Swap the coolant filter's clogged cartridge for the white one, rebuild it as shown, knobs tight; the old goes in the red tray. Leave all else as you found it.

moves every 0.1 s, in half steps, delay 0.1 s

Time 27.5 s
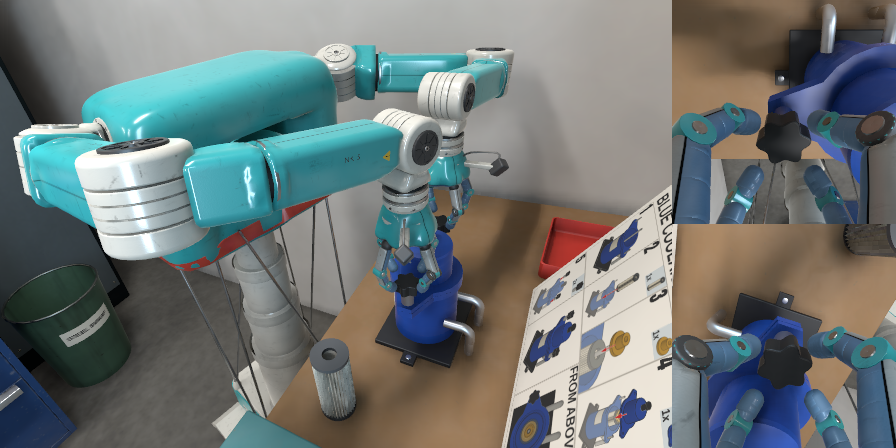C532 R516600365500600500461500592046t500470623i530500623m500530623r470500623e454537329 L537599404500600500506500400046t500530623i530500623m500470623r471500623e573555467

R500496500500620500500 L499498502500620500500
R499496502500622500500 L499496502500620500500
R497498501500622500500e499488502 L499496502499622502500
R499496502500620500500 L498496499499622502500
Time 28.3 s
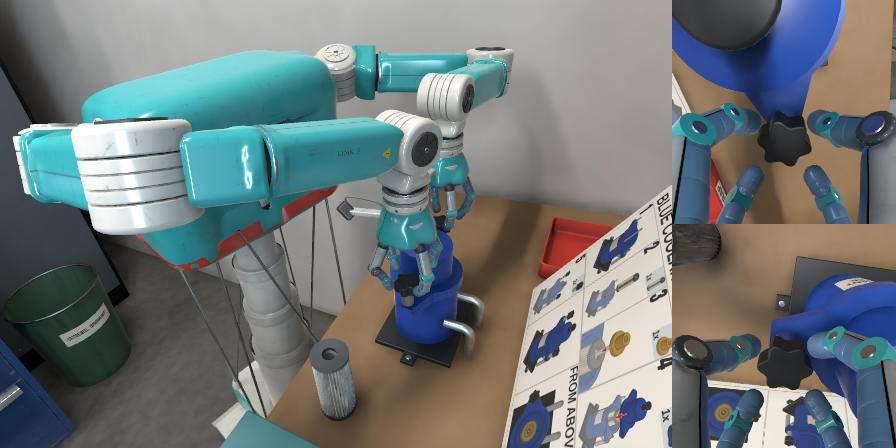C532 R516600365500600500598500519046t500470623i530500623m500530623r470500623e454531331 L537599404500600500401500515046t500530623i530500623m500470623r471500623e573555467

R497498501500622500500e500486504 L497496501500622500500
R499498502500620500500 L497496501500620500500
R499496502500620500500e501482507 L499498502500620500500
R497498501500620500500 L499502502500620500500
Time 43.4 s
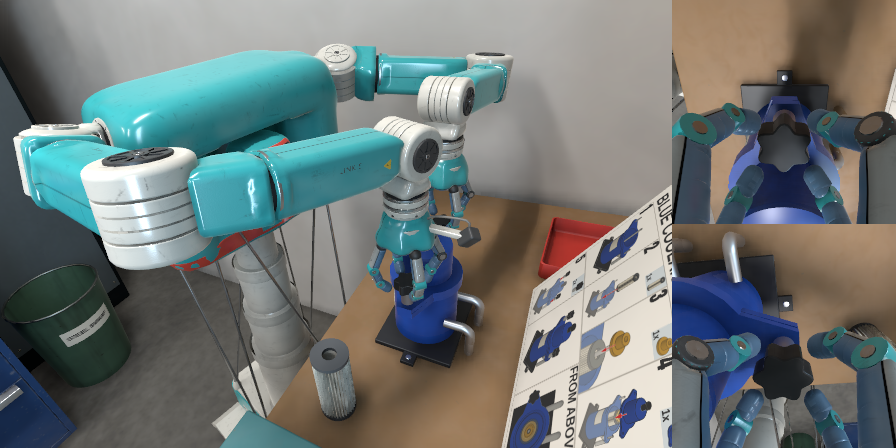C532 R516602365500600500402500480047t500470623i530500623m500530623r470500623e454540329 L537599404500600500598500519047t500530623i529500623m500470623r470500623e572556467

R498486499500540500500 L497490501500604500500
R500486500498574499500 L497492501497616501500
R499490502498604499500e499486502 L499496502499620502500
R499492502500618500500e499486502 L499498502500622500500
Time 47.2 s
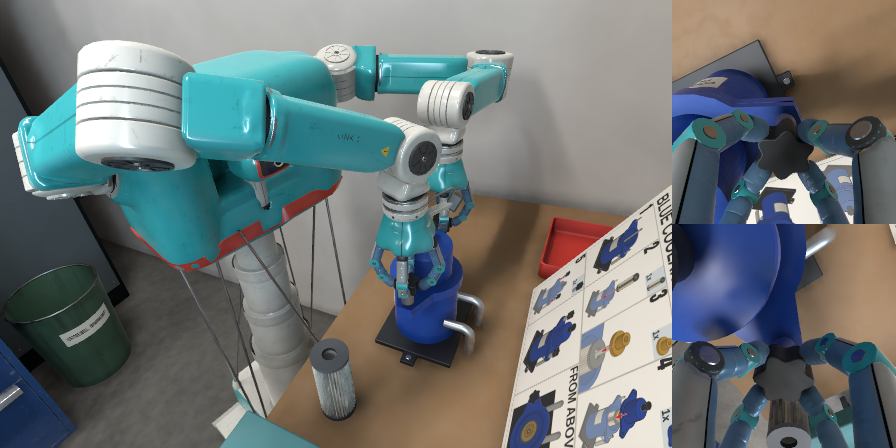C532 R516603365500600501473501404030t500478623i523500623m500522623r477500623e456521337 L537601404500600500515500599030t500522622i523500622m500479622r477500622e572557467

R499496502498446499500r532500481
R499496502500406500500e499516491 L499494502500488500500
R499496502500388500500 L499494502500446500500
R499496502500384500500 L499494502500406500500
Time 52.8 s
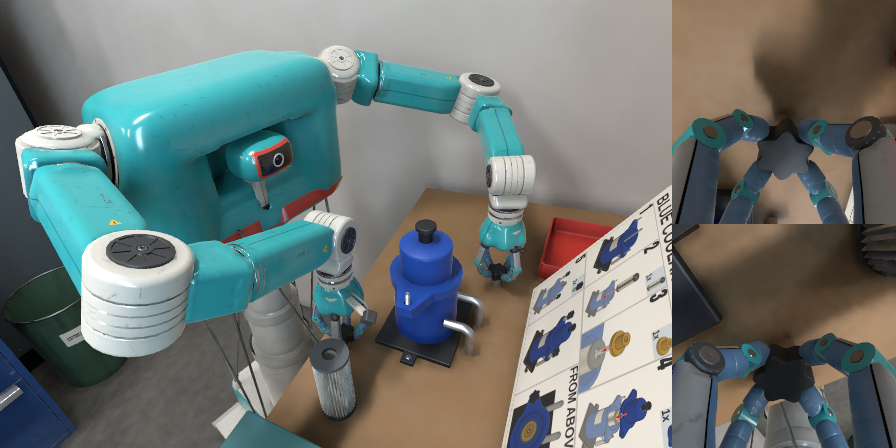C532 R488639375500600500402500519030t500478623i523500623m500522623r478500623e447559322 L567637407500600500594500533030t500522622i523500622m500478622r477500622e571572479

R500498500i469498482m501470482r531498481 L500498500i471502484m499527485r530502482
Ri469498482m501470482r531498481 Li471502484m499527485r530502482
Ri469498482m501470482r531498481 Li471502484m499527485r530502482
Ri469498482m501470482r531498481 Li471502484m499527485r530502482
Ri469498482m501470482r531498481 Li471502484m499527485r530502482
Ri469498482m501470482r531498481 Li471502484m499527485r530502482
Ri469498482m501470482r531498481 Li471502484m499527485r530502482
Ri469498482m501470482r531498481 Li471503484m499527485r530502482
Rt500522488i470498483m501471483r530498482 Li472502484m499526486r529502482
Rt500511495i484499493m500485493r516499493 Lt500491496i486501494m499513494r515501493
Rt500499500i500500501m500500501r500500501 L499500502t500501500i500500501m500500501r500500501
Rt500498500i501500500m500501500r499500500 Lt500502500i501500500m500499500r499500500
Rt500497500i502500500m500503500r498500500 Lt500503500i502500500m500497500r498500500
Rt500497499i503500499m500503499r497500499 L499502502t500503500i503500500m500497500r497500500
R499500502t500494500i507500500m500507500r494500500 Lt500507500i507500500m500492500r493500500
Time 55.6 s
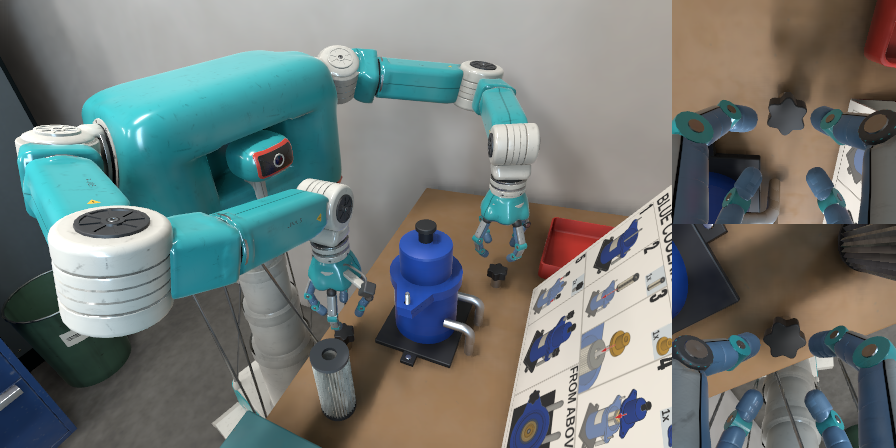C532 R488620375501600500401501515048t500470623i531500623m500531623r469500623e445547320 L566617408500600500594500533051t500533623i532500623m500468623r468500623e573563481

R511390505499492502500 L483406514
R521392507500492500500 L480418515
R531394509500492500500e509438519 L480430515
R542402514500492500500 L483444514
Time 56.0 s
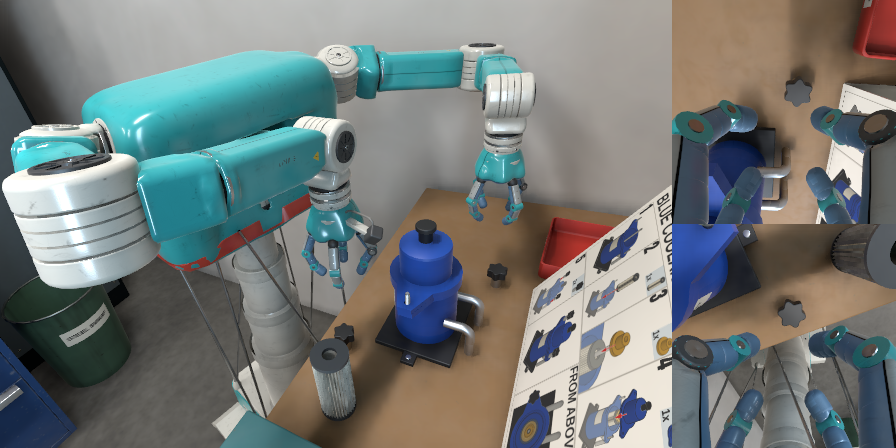C532 R493597376500600500400500509048t500470623i531500623m500531623r469500623e446533322 L562600411500600500594500533051t500533623i532500623m500468623r468500623e574554483

R557410518500492500500 L488456512
R572426520500492500500 L491472507
R580446521500492500500 L495488502
R579466523500492500500 L499496502
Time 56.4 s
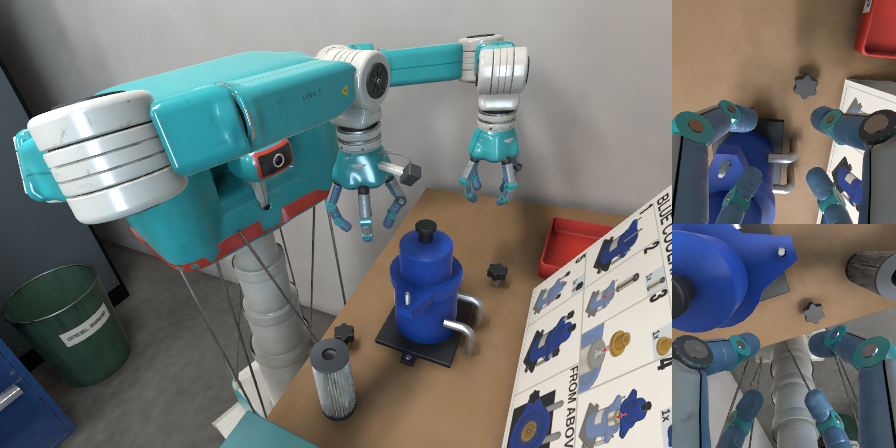C532 R508581380500600500400500503048t500470623i531500623m500531623r469500623e454527332 L560594413500600500594500533051t500533623i532500623m500468623r468500623e574551483

R574480521500494500500
R563490516500494500500e538498553
R555496515
R542498514499496497500
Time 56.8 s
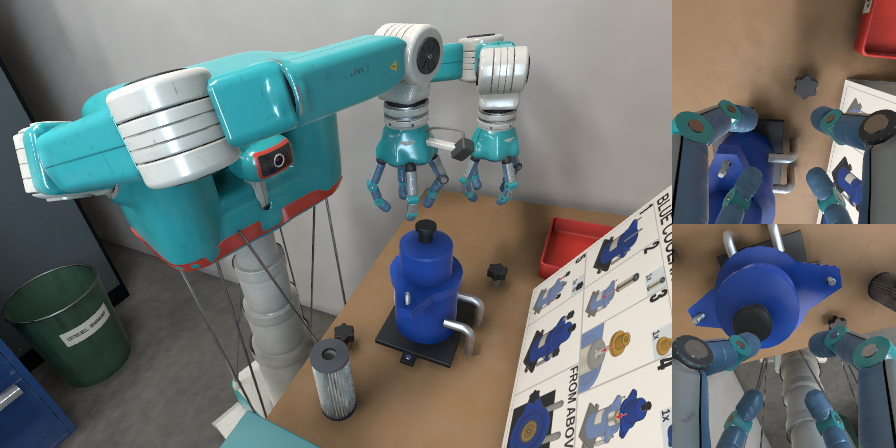C532 R522579383499600500400499498048t500470623i531500623m500531623r469500623e462527344 L560594413500600500594500533051t500533623i532500623m500468623r468500623e574551484

R530500511
R517498505
hold
hold
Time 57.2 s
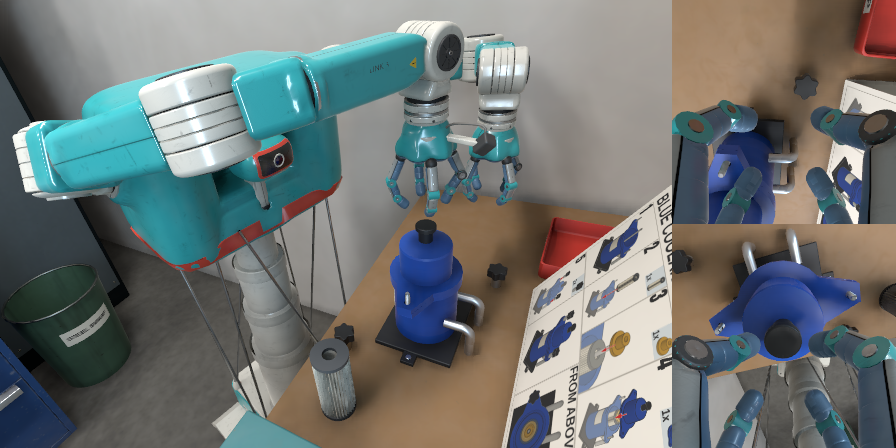C532 R527579384500600500400500497048t500470623i531500623m500531623r469500623e465528348 L560594413500600500594500533051t500533623i532500623m500468623r468500623e574551484

R500500500
R500510500
R499522502
R499532502
R499538502
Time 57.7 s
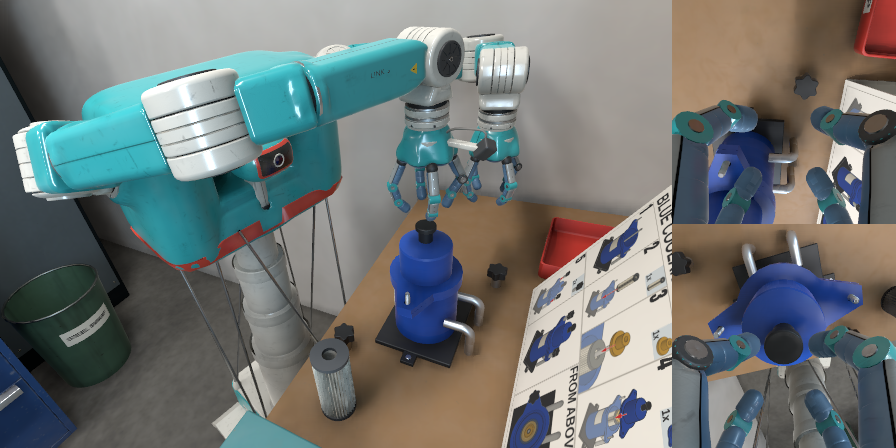C532 R527583384500600500400500497048t500470623i531500623m500531623r469500623e465530347 L560594413500600500594500533051t500533623i532500623m500468623r468500623e574551484

R499536502
R499528502
R497520501
R497512501
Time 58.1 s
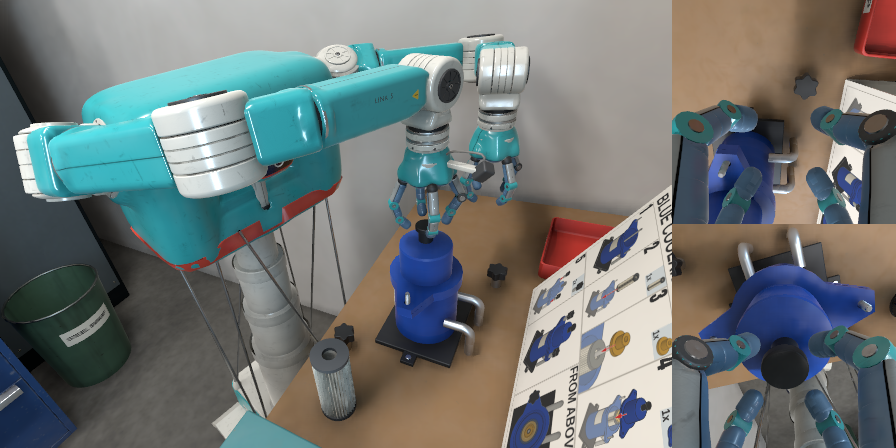C532 R527590384500600500400500497048t500470623i531500623m500531623r469500623e466534346 L560594413500600500594500533051t500533623i532500623m500468623r468500623e574551484

R499506502
R499500502
hold
hold
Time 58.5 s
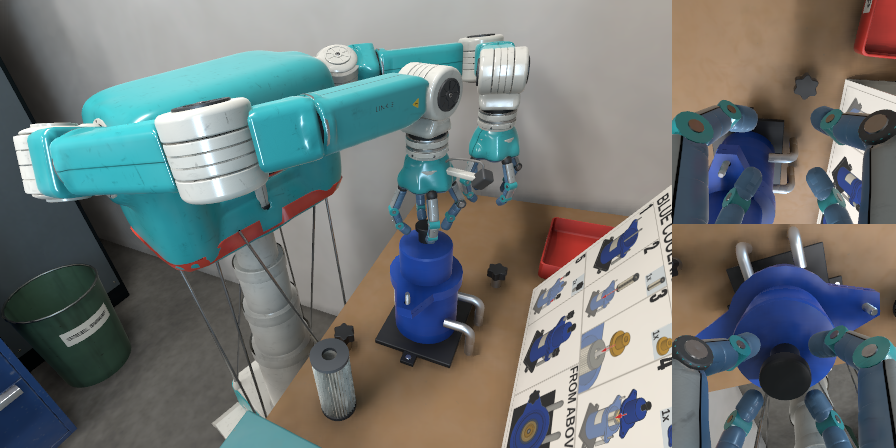C532 R527592384500600500400500497048t500470623i531500623m500531623r469500623e466535346 L560594413500600500594500533051t500533623i532500623m500468623r468500623e574551484

Rt500509500i492500500m500492500r509500500 Lt500499500i499500500m500501500r501500500
Rt500512500i489500500m500488500r512500500 Lt500493498i489500497m500510498r510500498
Rt500511500i488500500m500488500r512500500 Lt500497500i497500500m500502500r502500500
Ri495500500m500494500r506500500 Lt500494499i491500498m500508498r508500498
Rt500502499i499500499m500498499r502500499 Lt500486496i481500493m500519493r519500493
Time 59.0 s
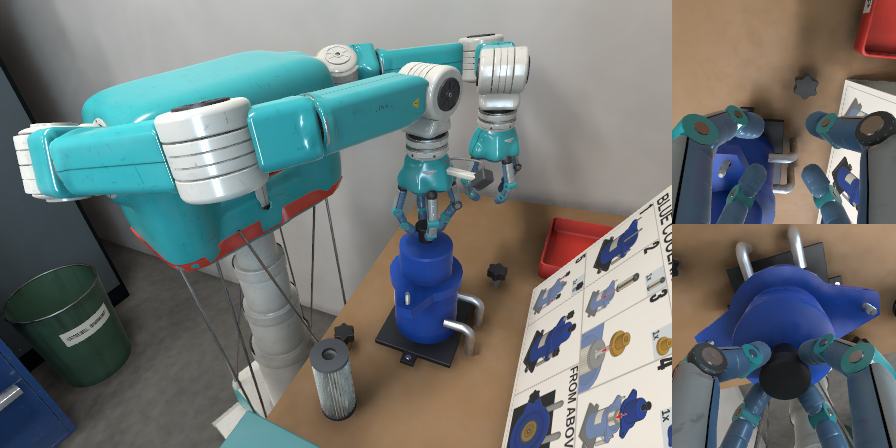C532 R527591384500600500400500497030t500479624i522500624m500522624r478500624e466535346 L560594413500600500594500533042t500528622i527500622m500473622r473500622e574551484

Rt500511495i486500494m500485493r515500493 Lt500498500i496500500m500504500r504500500
Rt500519490i475500486m500474485r526500485 Lt500504502i507500503m500494503r494500503
Rt500524486i469500481m500468479r532500479
Rt500524485i469500479m500467478r532500478 Lt500505501i509500502r492500502
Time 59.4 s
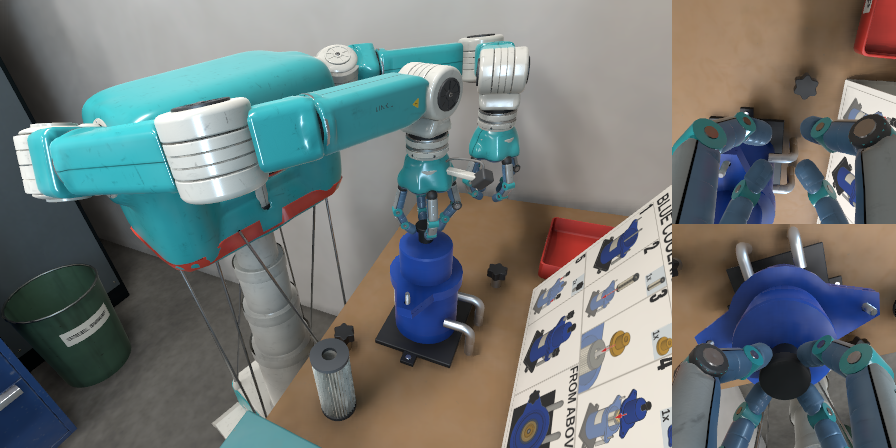C532 R527592384500600500400500497027t500480623i521500622m500521623r480500623e466535346 L560594413500600500594500533039t500527623i525500623m500475623r475500623e574551484

Rm500467478r532500478
Ri469500480
Lm500499500
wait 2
R497496501
R497492501
R497484501
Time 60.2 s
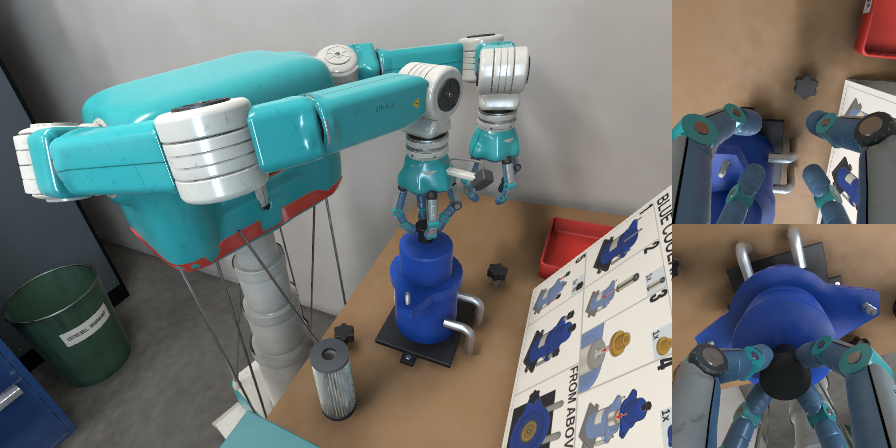C532 R527592384500600500400500497027t500481623i520500622m500521623r480500623e466535346 L560594413500600500594500533044t500529623i529500623m500471623r472500623e574551484

R499476502
R499470502
R499464502e497480503
R499456502e496472505
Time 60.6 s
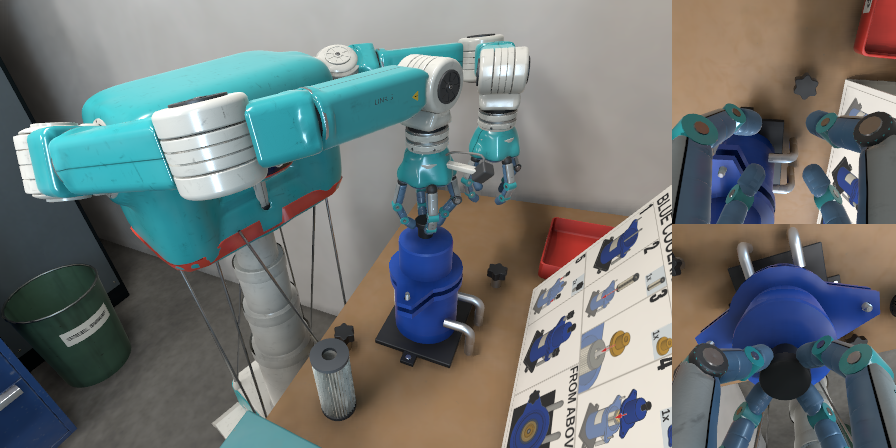C532 R527588384500600500400500497027t500481623i520500622m500521623r480500623e465532347 L560594413500600500594500533044t500529623i529500623m500471623r472500623e574551484

R497446501e497468507
R497432497500502500500
R497420488500506500500
R495434461500514500500
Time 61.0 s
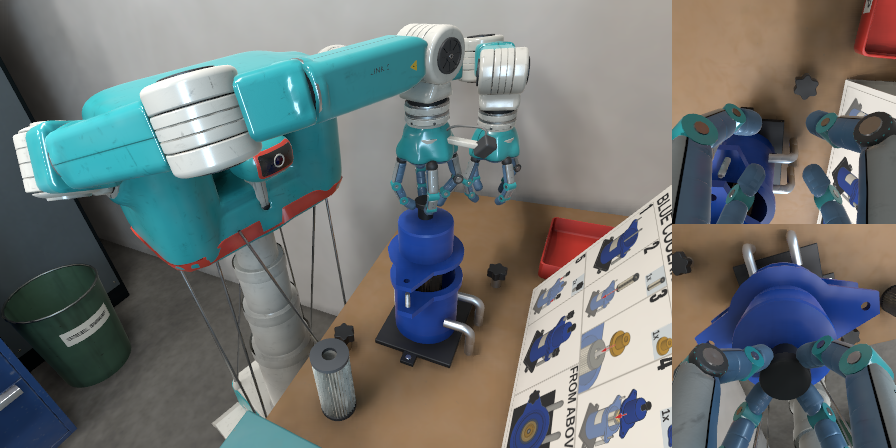C532 R527576384500600500400500498027t500481623i520500622m500521623r480500623e464525348 L560594413500600500594500533044t500529623i529500623m500471623r472500623e574551484

R491474424500522500500
R491508398500528500500
R490526391500530500500e469512445
R489528395500532500500
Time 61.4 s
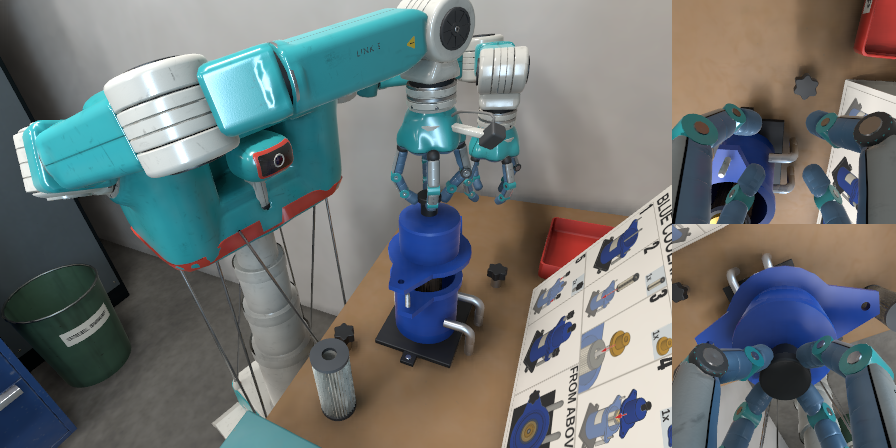C532 R525573366500600500401500515027t500481623i520500622m500521623r480500623e458526338 L560594413500600500594500533044t500529623i529500623m500471623r472500623e574551484

R488528397500530500500
R490540402500530500500
R492560416500530500500
R495580441498526499500 L497488501
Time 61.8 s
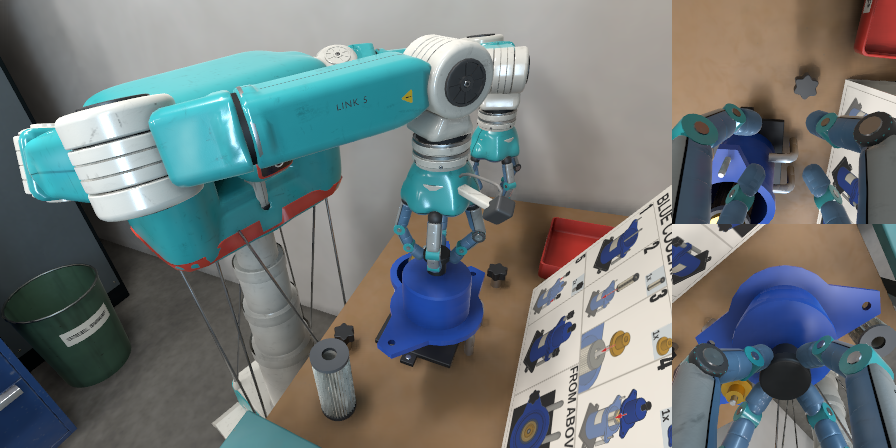C532 R523582345500600501407500538027t500481623i520500622m500521623r480500623e452532329 L560594413500600500594500533044t500529623i529500623m500471623r472500623e574551484

R496596470498516499500e494546484 L494474498
R498600490500508500500 L483464488e501484478
R500596500 L467464475
R499584502 L448476460
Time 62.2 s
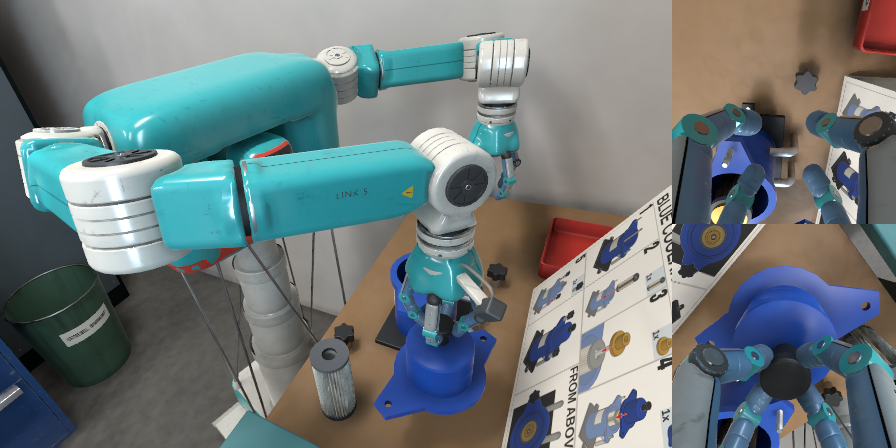C532 R523603338500600501412499547027t500481623i520500622m500521623r480500623e452542327 L558589411500600500594500533044t500529623i529500623m500471623r472500623e574549479

R497576503 L432498447
R499558502 L424506439e492488418
R499546502 L424508439e487488418
R497534501 L428508445e482498420
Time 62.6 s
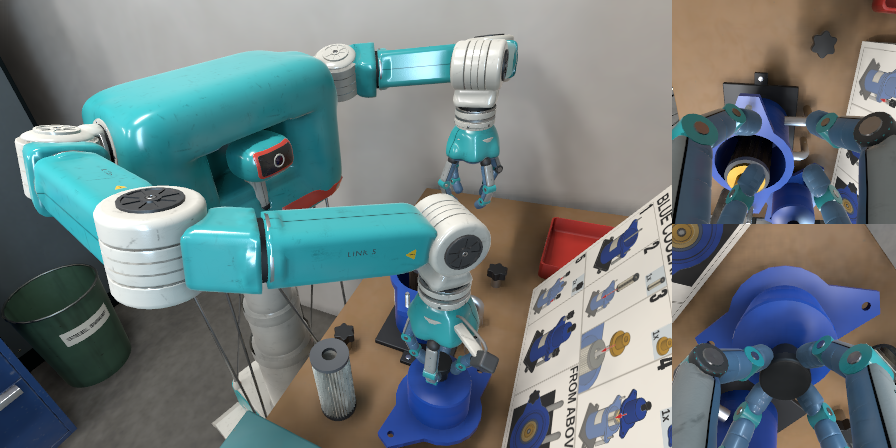C532 R523620338500600500412499547027t500481623i520500622m500521623r480500623e453552327 L544588399500600500594500533044t500529623i529500623m500471623r472500623e572547462

R497522501 L434508450
R499508502 L446506459
L455506468
R499498502 L465502474
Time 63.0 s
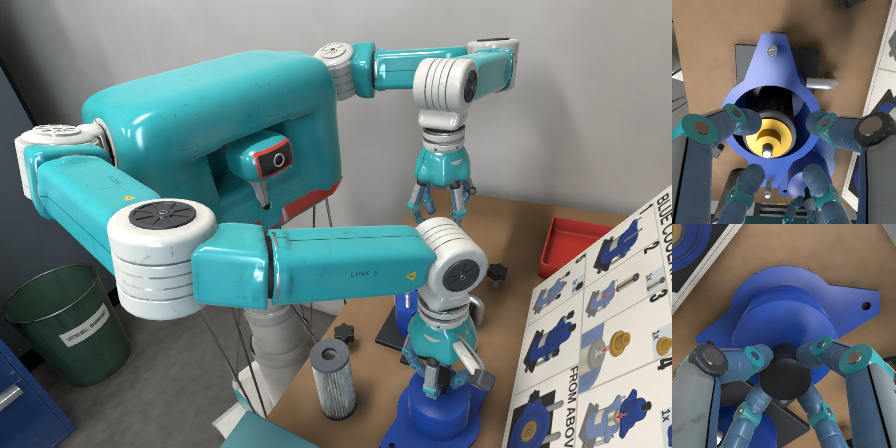C532 R523624338500600500412500547027t500481623i520500622m500521623r480500623e453553328 L531591389500600500594500533044t500529623i529500623m500471623r472500623e568549449

L474502480
L481500488
hold
hold
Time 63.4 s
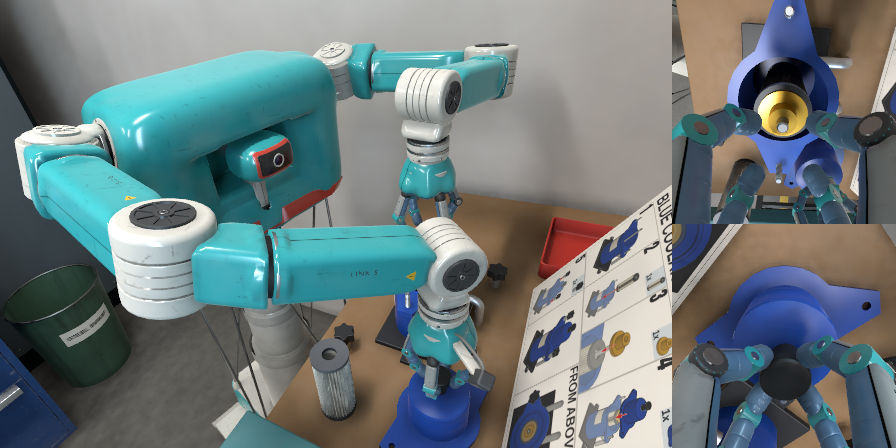C532 R523624338500600500412500547027t500481623i520500622m500521623r480500622e454553328 L526591385500600500594500533044t500529623i529500623m500471623r472500623e566549444

hold
hold
L497516501
L497534501
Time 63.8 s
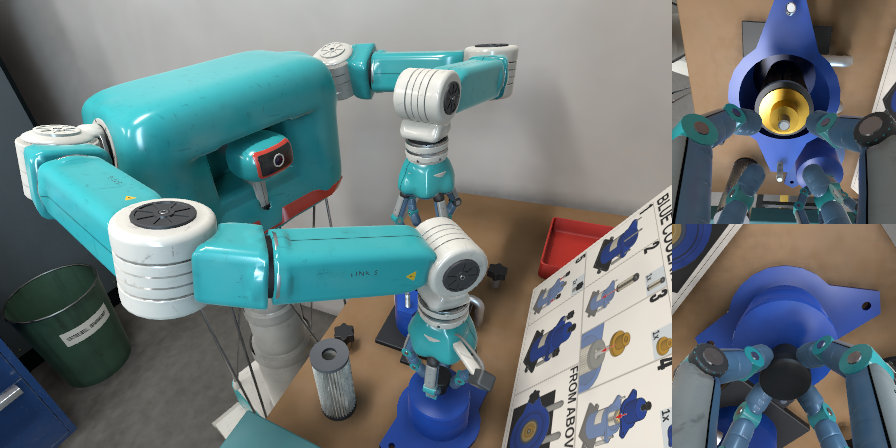C532 R523624338500600500412500547027t500481623i520500622m500521623r480500622e454553328 L526593385500600500594500533044t500529623i529500623m500471623r472500623e566550445

L499544502
L499542502
L499534502
L499524502
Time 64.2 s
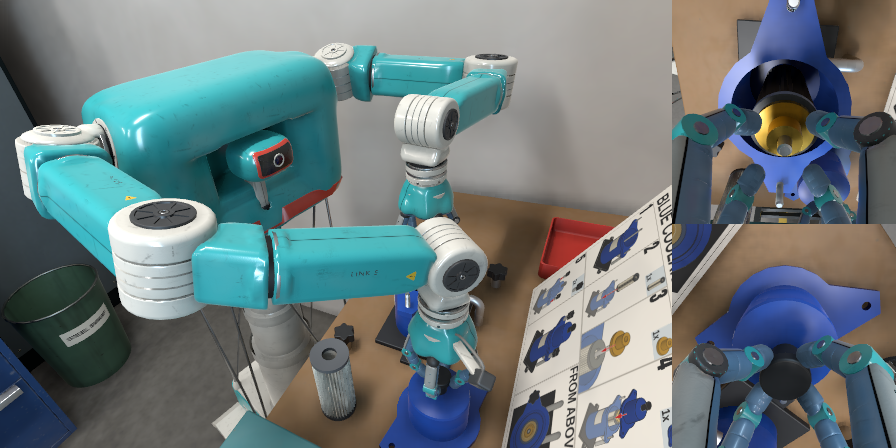C532 R523624338500600500412500547027t500481623i520500622m500521623r480500622e454553328 L526602385500600500594500533044t500529623i529500623m500471623r472500623e566555445

hold
hold
hold
R499494502 L499498502
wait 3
R499498502t500515493i480501490m500478489r521501489 Lt500494500i494500500m500507500r506500500
Rt500503499i496500499m500496499r504500499 Lt500489500i488500500m500513500r512500500
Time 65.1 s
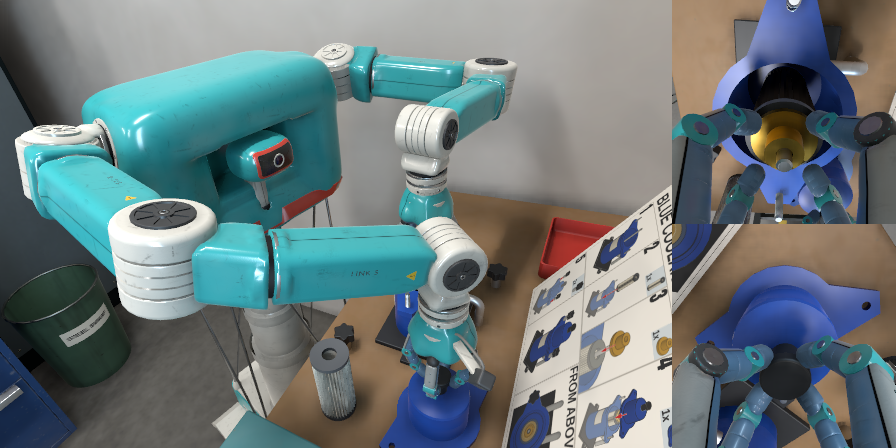C532 R523624338500600500412500547027t500481623i520500622m500521623r480500622e454553328 L526604385500600500594500533044t500529623i529500623m500471623r472500623e566556445

R499500502t500499500i501500500m500501500r499500500 Lt500489500m500513500
Rt500498500i502500500m500502500r498500500 Lt500490500i489500500m500506499r511500500
Rt500497499i503500499m500503499r497500499 Lt500495500i495500500m500506499r505500500
Rt500494500i506500500m500506500r494500500 Lt500498499i496500498m500506498r504500498
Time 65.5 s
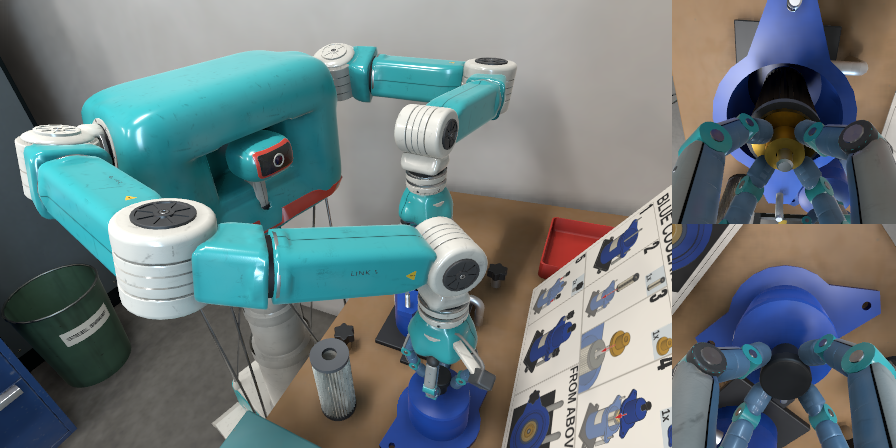C532 R523624338500600500412500547032t500478623i523500623m500524623r478500623e454554328 L526604385500600500594500533023t500518624i518500624m500482624r482500624e566556445

Rt500484500i516500500m500516500r485500500 Lt500489493i483500490m500520490r517500490
Rt500479500i522500500m500520500r479500500 L497498501t500480487i472500481m500530480r528500481
Rt500483500i517500500m500516500r482500500 Lt500476485i468500477m500534475r533500476
Ri509500500 Lr532500477
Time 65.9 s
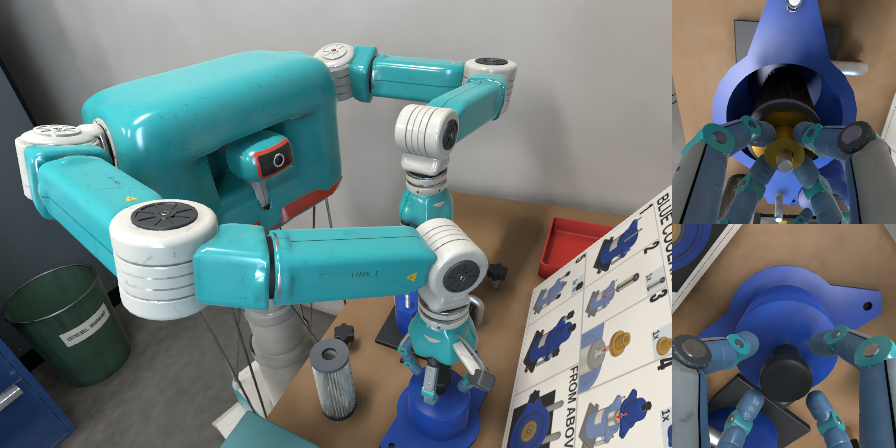C532 R523625338500600500412500547064t500461623i539500623m500539623r463500623e454554328 L526604385500600500594500533020t500517622i517500622m500484623r483500623e566556445

Rr495500500
hold
hold
R497496501
R497490501
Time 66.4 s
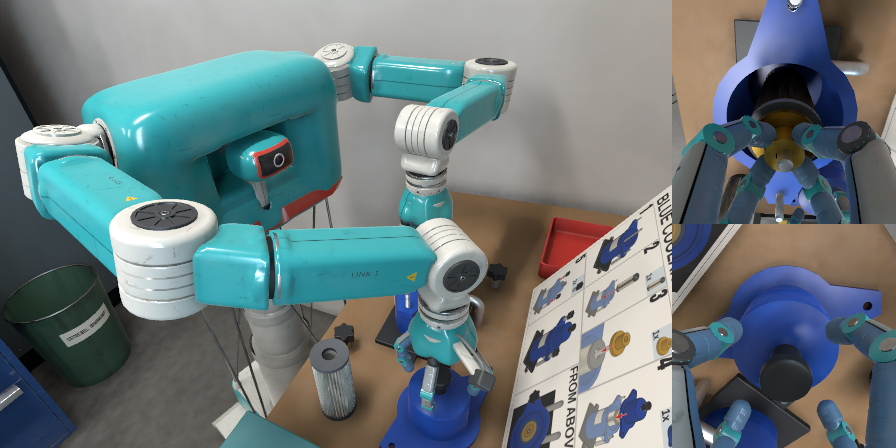C532 R523625338500600500412500547075t500455623i544500623m500544623r456500623e453554328 L526604385500600500594500533019t500517622i516500622m500484623r484500622e566556445

R499474502
R497456503 L499494502
R488440503 L499492502
R472436505 L497486501
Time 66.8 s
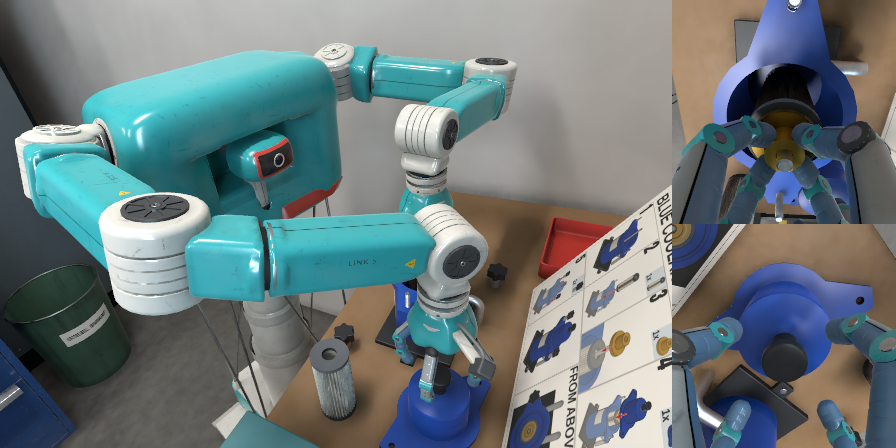C532 R522617339500600500412500547076t500455623i544500623m500544623r456500623e452549326 L526603385500600500594500533019t500517622i516500622m500484623r484500622e566556445

R441444511 L497480501
R414460518e437460449 L498474499
R403478519 L500468500
R407492519 L499460502
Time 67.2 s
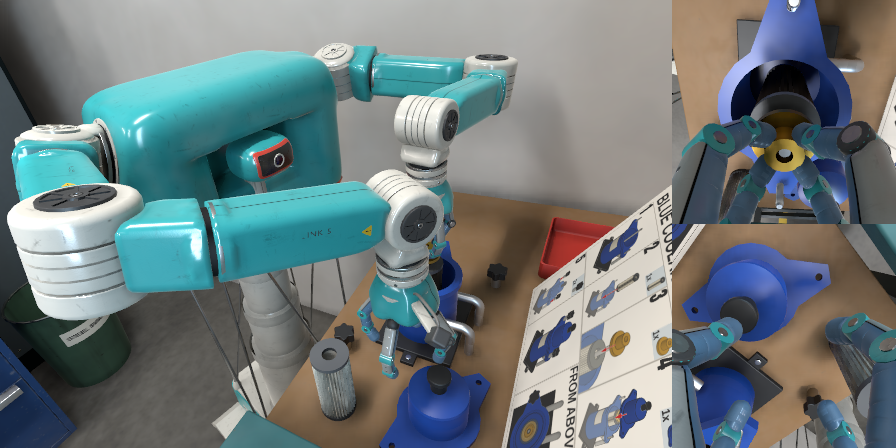C532 R506608342500600500412500547076t500455623i544500623m500544623r456500623e440541316 L526599385500600500594500533019t500517622i516500622m500484623r484500622e566553445

R417498516 L498452504500502500500
R426498516 L492454514500506500500
R438496513 L476480540500510500500
R450496511 L462512564500514500500
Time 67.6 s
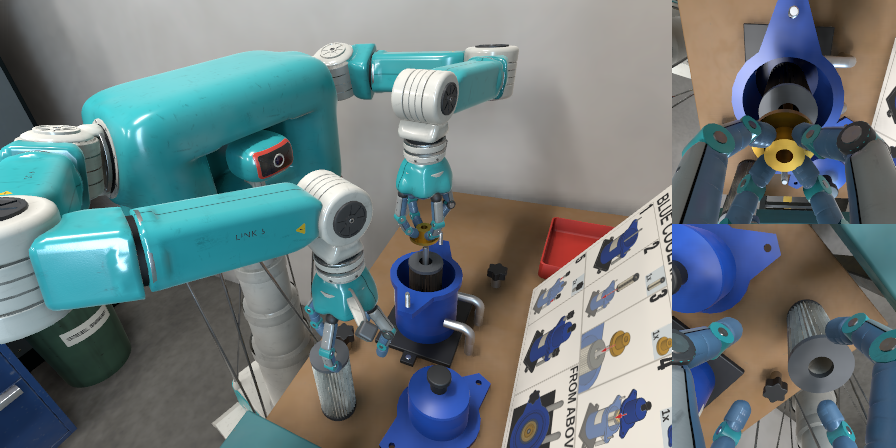C532 R490608345500600500412500547076t500455623i544500623m500544623r456500623e428540310 L524592389500600500596500529019t500517622i516500622m500484623r484500622e567549446

R463498510 L455540579500516500500
R475498507 L454556582500518500500
L454562581500518500500
L457570575499518502500
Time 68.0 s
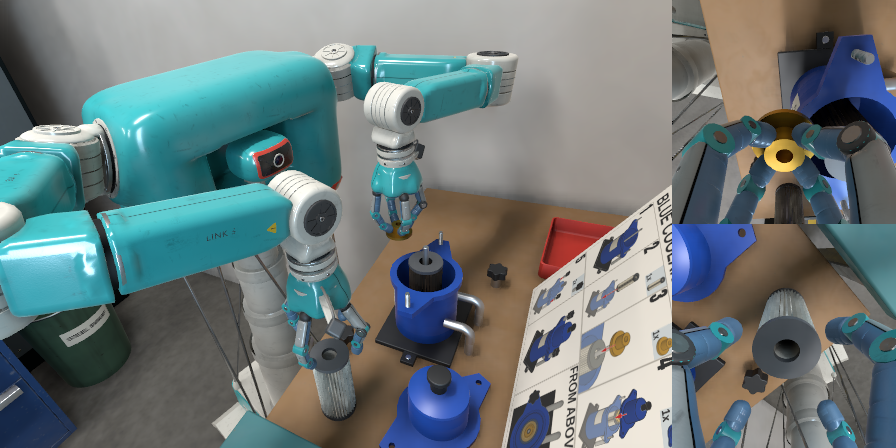C532 R485608346500600500412500547076t500455623i544500623m500544623r456500623e425539309 L515603406501600500599500517019t500517622i516500622m500484623r484500622e569556453

L465584561500518500500
L476594542502518501500
L487594520502518501500
L494590508500516500500
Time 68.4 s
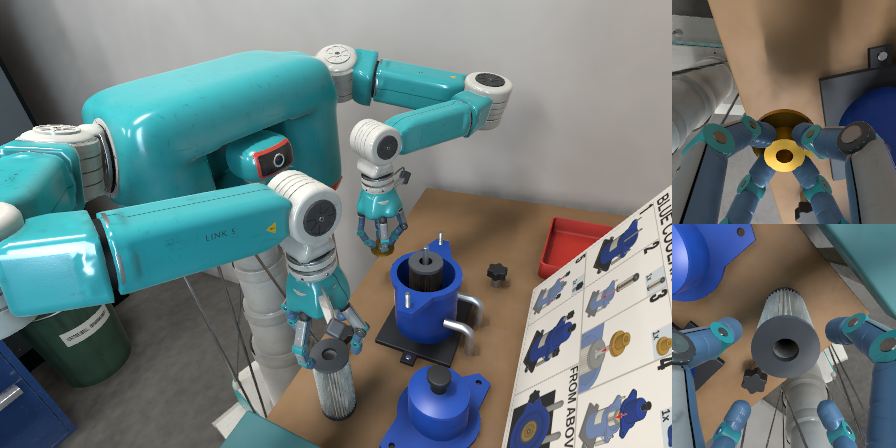C532 R485608346500600501412500547076t500455623i544500623m500544623r456500623e425539309 L510623415500600500600500504019t500517622i516500622m500484623r484500622e568570457

L498580504498514499500
L498568504498510499500
L499554502500506500500e491524505
L497540501500504500500
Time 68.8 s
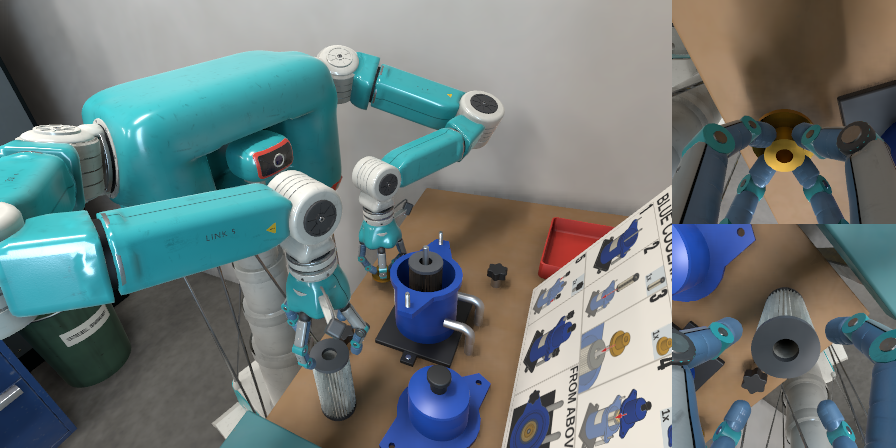C532 R485608346500600501412500547076t500455623i544500623m500544623r456500623e425539309 L510639415500600500600500496019t500517622i516500622m500484623r484500622e566578460

L497526501
L499516502
hold
hold
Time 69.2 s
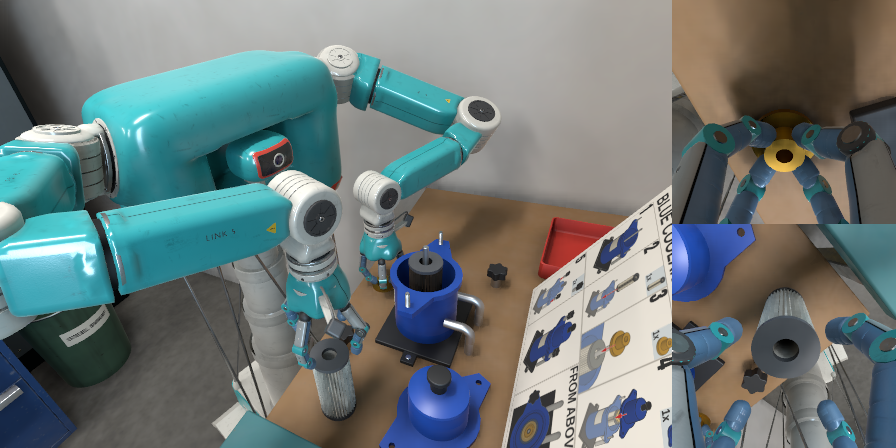C532 R485608346500600501412500547076t500455623i544500623m500544623r456500623e425539309 L509643415500600500600500495019t500517622i517500622m500484623r484500622e565580460

R497516501 Lt500480488i473500483m500529481r527500482
R495532502 Lt500491496i488500494m500513494r513500494
R497540503 Lt500501500i501500500m500499500r499500500
R497540501e506516501 L500494500t500502500i502500500m500498500r498500500
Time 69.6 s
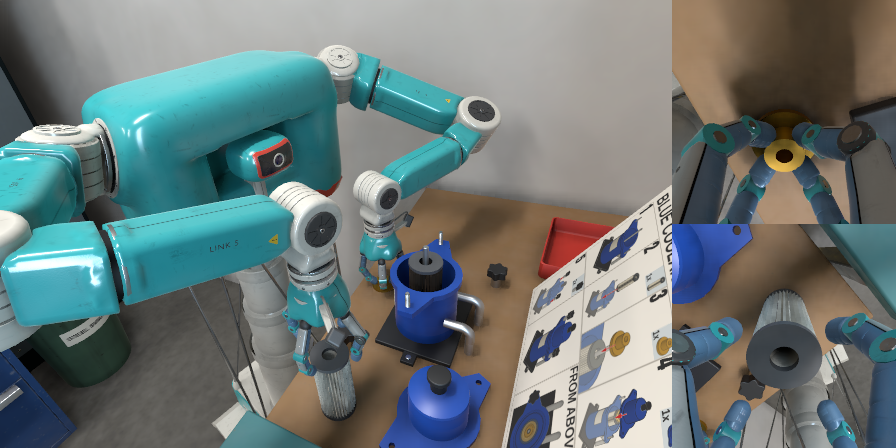C532 R484614346500600501412500547076t500455623i544500623m500544623r456500623e425543309 L509643415500600500600500495021t500518623i518500623m500483623r483500623e565580460

R499532502e506512502 L500480500t500503500i502500500m500497500r497500500
R500520500498500499500 L500462500t500503500i503500500m500497500r497500500
R499508502 L498444499500496500500t500510500i511500500m500488499r490500500
L498434504502492501500t500518500i518500500m500481499r482500500
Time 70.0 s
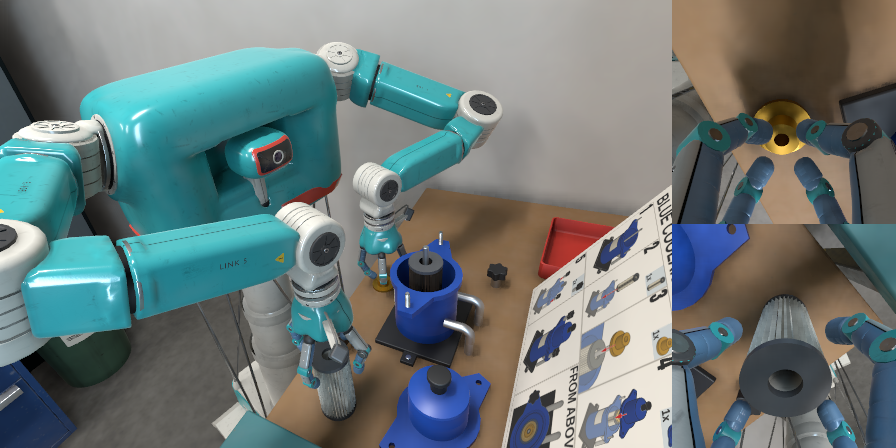C532 R484620346500600500412500547076t500455623i544500623m500544623r456500623e426545309 L509636415500600500600500496031t500523623i522500623m500479623r478500623e566576460

L500412500500490500500t500522500i523500500m500477500r477500500
L500398500500488500500
L499392497500486500500e514436478
L503392493500486500500
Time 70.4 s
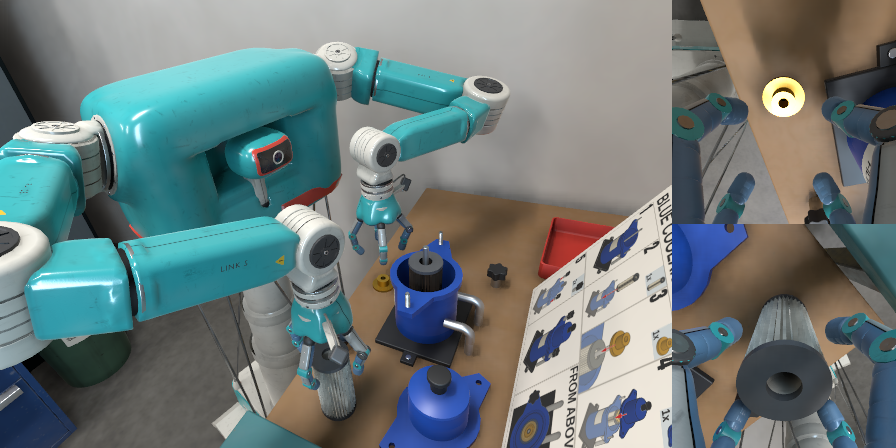C532 R484620346500600500412500547076t500455623i544500623m500544623r456500623e426545309 L510616415500600499600500505073t500544623i543500623m500457623r457500623e569565457

L512398477502486501500
L525406456502486501500
L536426437500484500500m500499500
L544442423500486500500
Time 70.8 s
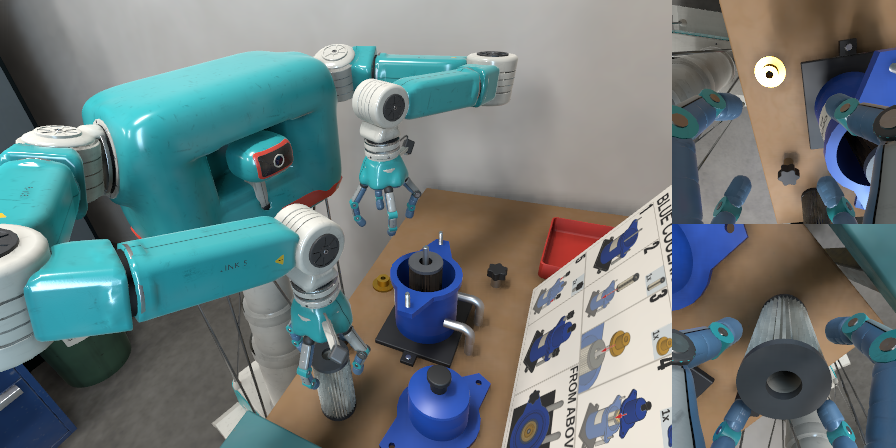C532 R484619346500600500412500547076t500455623i544500623m500544623r456500623e426546309 L515596406500600500599500516075t500544623i544500623m500456623r456500623e569552453

L547452416500486500500
L547464416501486498500
L539500430499486497500
L528538449499488497500
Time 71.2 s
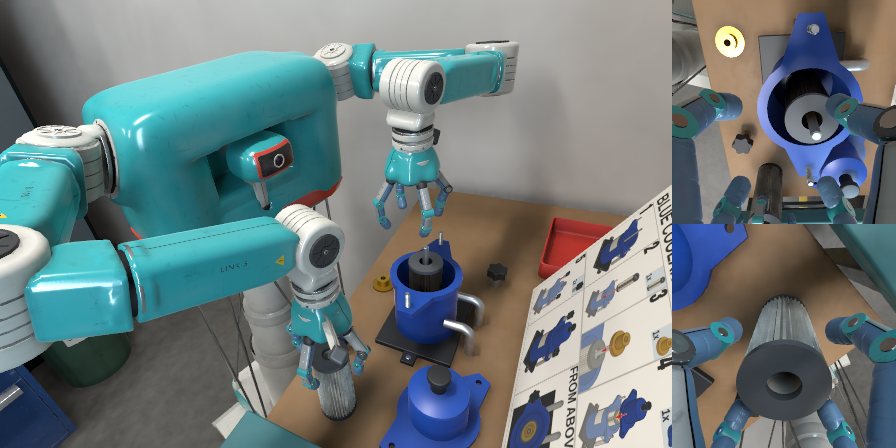C532 R484620346500600500412500547076t500455623i544500623m500544623r456500623e426546309 L524590389500600500597500526076t500545623i544500623m500455623r456500623e567549446

L516562474
L504566491498498499500
L499560502
L498550504
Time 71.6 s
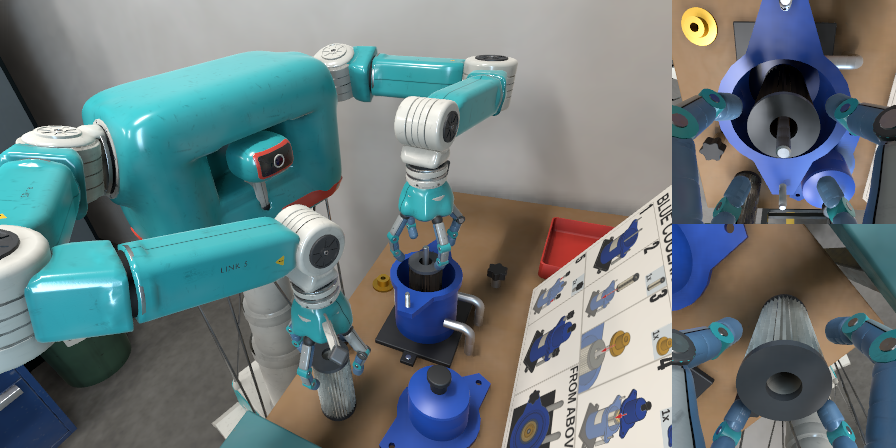C532 R484620346500600500412500547076t500455623i544500623m500544623r456500623e426546309 L526604385500600500596500529076t500545623i544500623m500455623r456500623e566556445

L497538501
L497526501
L499512502
hold
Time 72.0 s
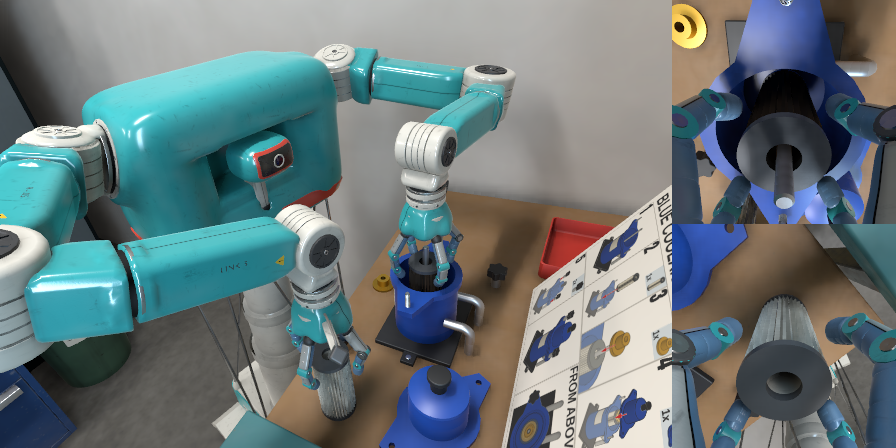C532 R484620346500600500412500547076t500455623i544500623m500544623r456500623e426546309 L526610385500600500596500529076t500545623i544500623m500455623r456500623e566560446

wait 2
Rt500508500i492500500m500492500r508500500 Lt500492500i492500500m500508500r508500500
Rt500512500i488500500m500488500r512500500 Lt500488500i488500500m500512500r512500500
Rt500512500i488500500m500488500r512500500 Lt500488500i488500500m500512500r512500500
Rt500508500m500492500r508500500 Lt500490500i489500500m500511500r511500500
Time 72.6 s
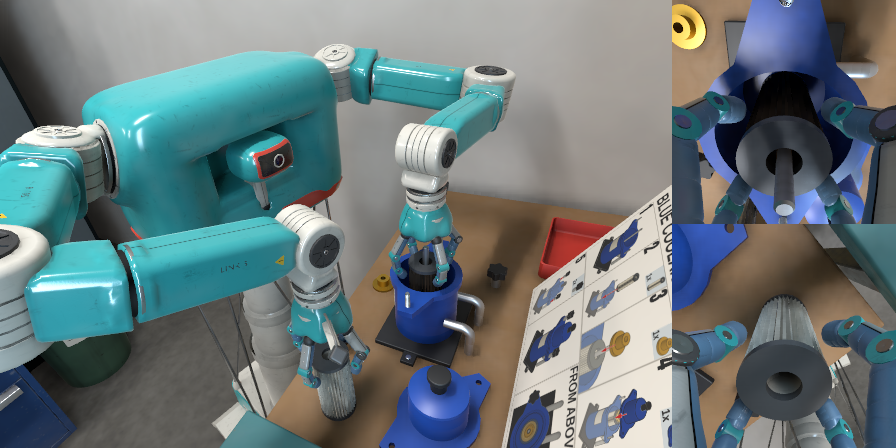C532 R484620346500600500412500547060t500464623i537500623m500537623r463500623e426546309 L526611385500600500596500529060t500536623i537500623m500463623r463500623e566560446

Rt500506498i491500498m500490498r510500498 Lt500494499i491500498m500509498r509500498
Rt500515494i478500492m500478492r521500492 Lt500486495i480500493m500521492r520500493
Rt500524490i467500484m500467484r533500484 Lt500477490i468500485m500533484r532500485
Rt500524490i466500484m500466483r533500484 Lt500476489i467500483m500533483r533500483
